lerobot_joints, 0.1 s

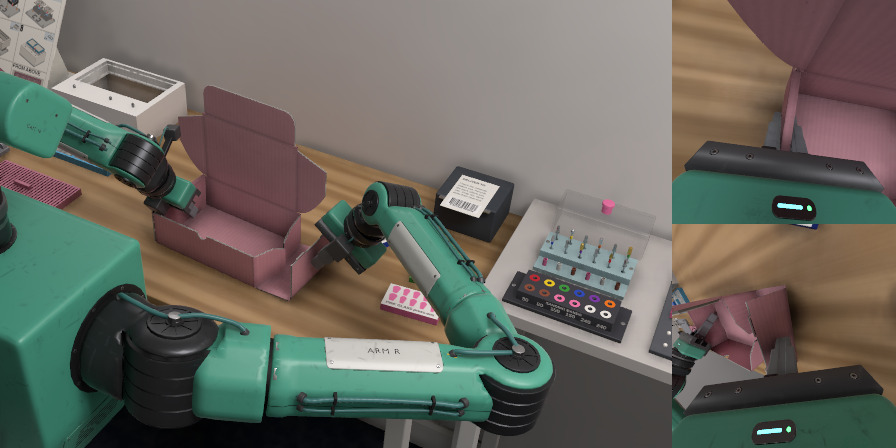R joints 78 61 -81 112 108 -62 48, 537 -197 56, 4 60 -80, -5 -80 -60, 0. L joints 95 37 -106 121 52 -74 90, 577 110 23, 55 -3 -83, -6 -100 0, 9. Torso joints 498. Base. Camera -449 -711 993, 71 35 -61, 47 -88 4
{"right_j1.pos": 78.3, "right_j2.pos": 61.5, "right_j3.pos": -80.9, "right_j4.pos": 112.1, "right_j5.pos": 108.0, "right_j6.pos": -62.2, "right_j7.pos": 48.0, "right_grip.pos": 0, "left_j1.pos": 95.0, "left_j2.pos": 36.6, "left_j3.pos": -105.8, "left_j4.pos": 120.8, "left_j5.pos": 52.1, "left_j6.pos": -74.2, "left_j7.pos": 89.7, "left_grip.pos": 9, "t1.pos": 498.2, "forward.pos": 0.0, "left.pos": 0.0, "turn_left.pos": 0.0}

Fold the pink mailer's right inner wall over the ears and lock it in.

{"right_j1.pos": 78.3, "right_j2.pos": 61.4, "right_j3.pos": -80.8, "right_j4.pos": 112.1, "right_j5.pos": 108.1, "right_j6.pos": -62.1, "right_j7.pos": 48.0, "right_grip.pos": 0, "left_j1.pos": 94.3, "left_j2.pos": 36.2, "left_j3.pos": -106.4, "left_j4.pos": 120.8, "left_j5.pos": 49.7, "left_j6.pos": -74.3, "left_j7.pos": 91.1, "left_grip.pos": 7, "t1.pos": 497.5, "forward.pos": -0.1, "left.pos": -0.1, "turn_left.pos": 0.0}
